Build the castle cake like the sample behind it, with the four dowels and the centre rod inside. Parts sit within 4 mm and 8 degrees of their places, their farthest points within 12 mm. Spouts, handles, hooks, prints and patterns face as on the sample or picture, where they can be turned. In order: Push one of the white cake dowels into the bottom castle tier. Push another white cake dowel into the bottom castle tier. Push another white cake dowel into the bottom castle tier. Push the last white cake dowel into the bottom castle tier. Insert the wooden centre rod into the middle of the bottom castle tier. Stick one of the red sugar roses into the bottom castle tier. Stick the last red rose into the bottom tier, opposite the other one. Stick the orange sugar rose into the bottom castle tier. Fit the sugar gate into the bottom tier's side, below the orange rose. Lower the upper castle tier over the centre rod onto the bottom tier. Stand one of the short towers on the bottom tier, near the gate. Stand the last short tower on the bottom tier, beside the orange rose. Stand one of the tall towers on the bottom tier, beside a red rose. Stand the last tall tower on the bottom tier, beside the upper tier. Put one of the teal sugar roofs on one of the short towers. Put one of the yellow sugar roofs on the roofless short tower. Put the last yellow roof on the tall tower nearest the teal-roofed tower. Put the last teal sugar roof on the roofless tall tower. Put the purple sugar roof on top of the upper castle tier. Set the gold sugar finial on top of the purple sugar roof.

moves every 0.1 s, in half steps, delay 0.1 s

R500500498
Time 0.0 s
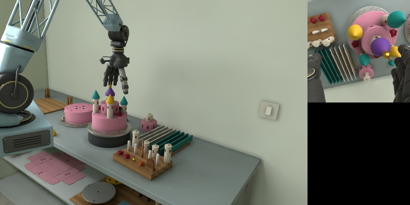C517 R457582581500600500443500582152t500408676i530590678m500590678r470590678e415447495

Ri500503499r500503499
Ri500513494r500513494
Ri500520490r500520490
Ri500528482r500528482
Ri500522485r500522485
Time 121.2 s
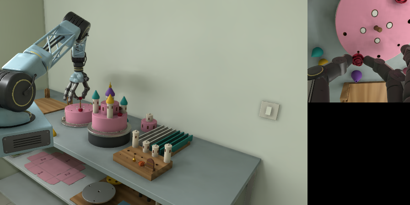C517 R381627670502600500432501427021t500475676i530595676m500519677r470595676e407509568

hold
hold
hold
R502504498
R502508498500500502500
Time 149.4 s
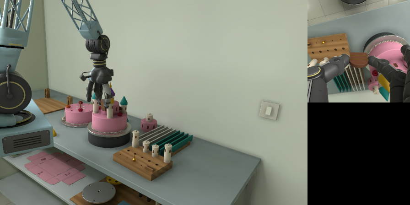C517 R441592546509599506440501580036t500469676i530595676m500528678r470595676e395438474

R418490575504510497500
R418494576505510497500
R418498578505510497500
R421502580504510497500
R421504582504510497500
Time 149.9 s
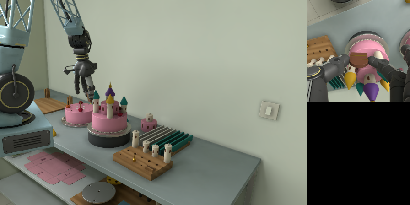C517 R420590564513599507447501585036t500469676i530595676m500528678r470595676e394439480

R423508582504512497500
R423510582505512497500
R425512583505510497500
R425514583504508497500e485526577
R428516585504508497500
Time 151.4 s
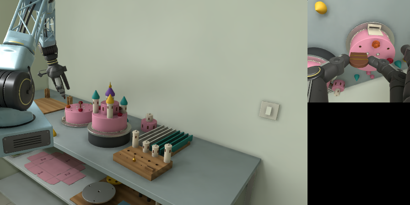C517 R364611632525596507471500596036t500469676i530595676m500528678r470595676e379470543

R466576554502502500500
R480572533
R493566514
R500570502
R502578500
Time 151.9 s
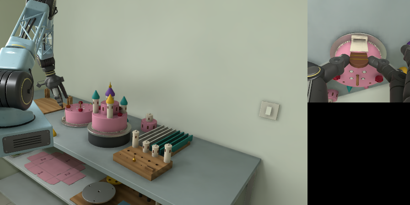C517 R357631644526596507473500596036t500469676i530595676m500528678r470595676e372487558

R500566500
R500540500t500511497m500483495
R502516498
hold
hold
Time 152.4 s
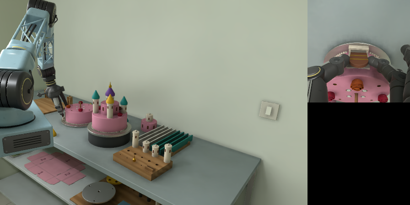C517 R357645644526596508473500596036t500469676i530595676m500528678r470595676e369495563

hold
hold
hold
R504502499500502502500
R506504501
R509504502500500502500
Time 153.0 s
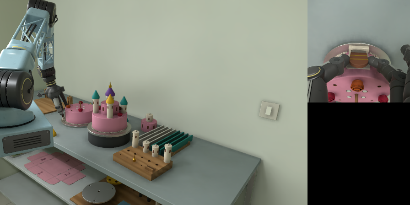C517 R357645644526596508474499596036t500469676i530595676m500528678r470595676e370495564

R506504501500500502500
R504506499500500502500
R502508500
R500508500
R500508500
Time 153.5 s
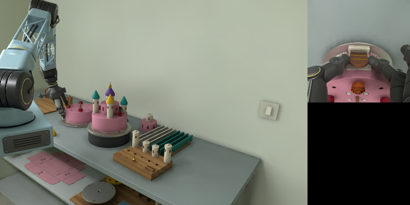C517 R358647644524597508474499596036t500469676i530595676m500528678r470595676e371496564

R500510500
R500512500
R500510500
hold
hold
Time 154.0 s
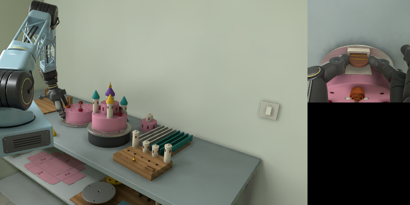C517 R358650644524597508474499596036t500469676i530595676m500528678r470595676e371498565

hold
R504502499498500509500
R508504500497500515500t500508498m500487496
R511502502497500513500t500503499m500496499
Rt500499500m500501500
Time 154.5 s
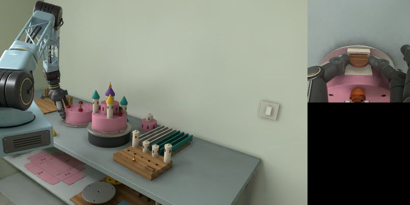C517 R359650645518598507474498596036t500469676i530595676m500529678r470595676e376498566

hold
Rt500499500
R502500498t500499500m500501500
Rt500497500m500502500
Rt500493500i500510495m500506500r500510495
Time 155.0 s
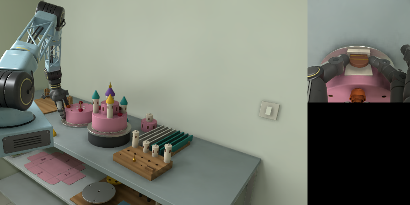C517 R359650644517598506474499596041t500467676i530595676m500531678r470595676e378498566

R500500500t500494500i500519489m500506500r500517491
Ri500520488m500504500r500517490
Ri500519488r500516489
Rr500514489
R500496500i500509493r500511492
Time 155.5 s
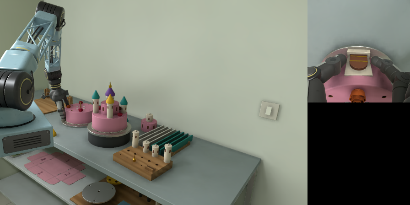C517 R359651645517598506474499596052t500462676i530618663m500537678r470615665e378499566

R500486500r500507495
R502470498r500503497
R502444498e514466481
R502422498t500498500i500501499m500502500r500501499e517456472
R506418501r500505496e516454470
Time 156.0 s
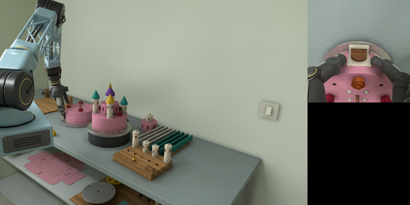C517 R359642645517598506474498596052t500461676i530624658m500537678r470621661e379494563

R516428497r500505496e519460472
R546442496
R578452494498498502500
R600462491
R610472489498498502500
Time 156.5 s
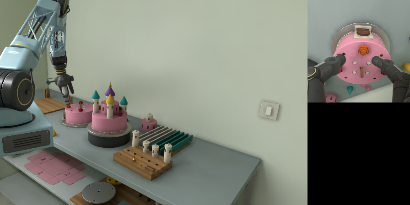C517 R375624643516599506473498596055t500460676i530625657m500538678r470624658e391482554

R610478489497496505500
R610482489
R612482491499498504500
R612482491499496504500
R612486491497496505500
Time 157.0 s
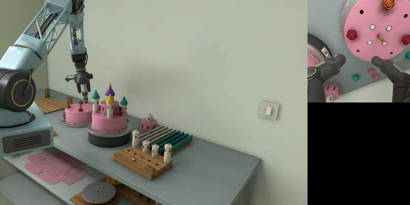C517 R401619641512599506470498595055t500460676i530625657m500538678r470624658e406479548

R612488489496496503500
R612490489498496502500
R612490489499496504500
R614492488497498505500e573516477
R614494490497498505500
